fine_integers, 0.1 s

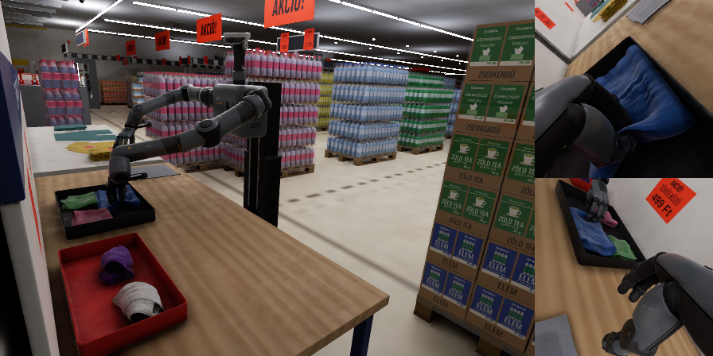R 503 -391 152, 12 12 -99, 70 70 17, 55, tips 17 11 124, 27 82 125, 6 82 125, -16 83 121. L 654 40 34, 0 -14 -99, -1 99 -14, 6, tips 17 -36 122, 24 -58 124, 6 -59 123, -13 -55 121. Base. Camera 926 1365 537, -59 -75 -29, -79 61 4
50345,-39112,15176,11733,28369,2459,5479,1698,1087,12374,2678,8228,12466,560,8204,12480,-1579,8274,12111,65418,4012,3415,190,-31333,2142,621,1713,-3591,12241,2449,-5793,12412,560,-5930,12331,-1324,-5453,12101,0,0,0

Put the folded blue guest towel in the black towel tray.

50396,-39137,15137,11735,28372,2461,5485,1707,1134,12372,2671,8249,12466,560,8221,12482,-1563,8243,12113,65438,3804,3253,184,-31324,2068,0,1816,-4762,11831,2355,-5055,12163,560,-5675,12239,-1335,-5471,12101,-4,0,1
